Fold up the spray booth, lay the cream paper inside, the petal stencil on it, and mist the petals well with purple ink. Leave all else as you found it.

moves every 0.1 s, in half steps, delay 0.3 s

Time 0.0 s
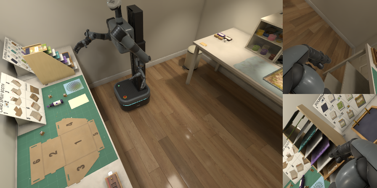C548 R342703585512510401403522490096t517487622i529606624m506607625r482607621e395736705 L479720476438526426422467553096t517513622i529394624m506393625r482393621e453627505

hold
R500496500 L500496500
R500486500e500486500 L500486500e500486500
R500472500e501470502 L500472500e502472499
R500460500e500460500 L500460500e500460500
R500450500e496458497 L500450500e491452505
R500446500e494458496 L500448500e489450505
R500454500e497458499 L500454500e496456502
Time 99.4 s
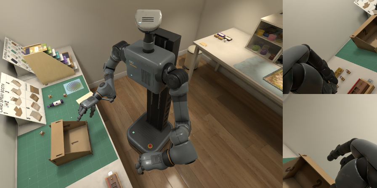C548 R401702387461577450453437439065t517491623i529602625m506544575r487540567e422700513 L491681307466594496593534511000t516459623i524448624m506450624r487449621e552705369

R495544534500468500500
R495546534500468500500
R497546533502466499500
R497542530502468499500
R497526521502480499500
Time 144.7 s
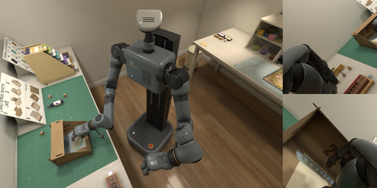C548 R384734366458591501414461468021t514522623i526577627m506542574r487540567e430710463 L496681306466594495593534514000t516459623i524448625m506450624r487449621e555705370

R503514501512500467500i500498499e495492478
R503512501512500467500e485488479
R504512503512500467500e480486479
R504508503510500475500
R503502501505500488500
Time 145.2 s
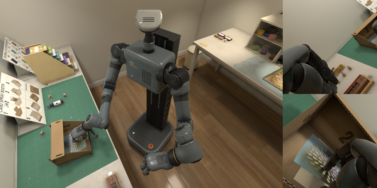C548 R386739367488599511407493465015t517524624i525568625m506544575r487540567e427708458 L496681306466594495593534514000t516459623i524448625m506450624r487449621e555705370

hold
R500500500
hold
hold
hold
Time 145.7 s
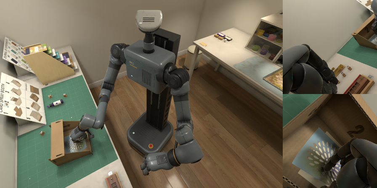C548 R387740367499599516407505465016t517524624i525569625m506544575r487540567e425706456 L496681306466594495593534514000t516459623i524448625m506450624r487449621e555705370

R500472500t500494500i500506500
R499440503t500488500i501512500
R501418506490496503500t500484500i501516500
R502406513482492505500t500482500i501517500
R503406519479490506500t500482500i501517500
R495412521479492508500t500485500i501514501e485500528
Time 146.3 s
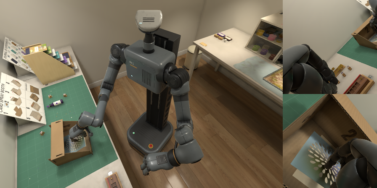C548 R387729368498599513407503463031t517514624i527580625m506544575r487540567e424706456 L496681306466594495593534514000t516459623i524448625m506450624r487449621e555705370

R481434521484504504500t500485498i501511500e485496514
R466456522489518496500i501509498
R454476521496528493500
R446488523498532492500
R442496523500534491500
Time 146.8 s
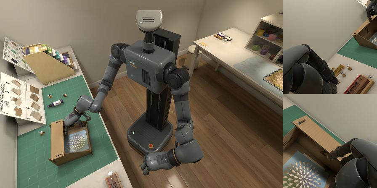C548 R385710372494600497408493462065t516491623i529601625m506544575r487540567e422706461 L496681307466594495593534514000t516459623i524448625m506450624r487449621e555705370

R440498523500534491500
R438498524498534492500
R439498526498534492500
R441498525498534492500
R440498523498534492500
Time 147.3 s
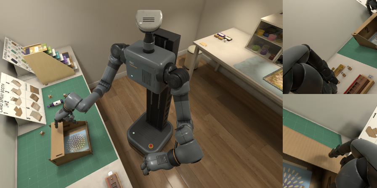C548 R368707379502600495400502495071t516487622i529606624m506544575r487540567e420703456 L496681306466594495593534514000t516459623i524448625m506450624r487449621e555705370

R440498523500534491500
R439498526499534489500e474474484
R439498526498534492500
R439498526498534492500
R440498523498532492500
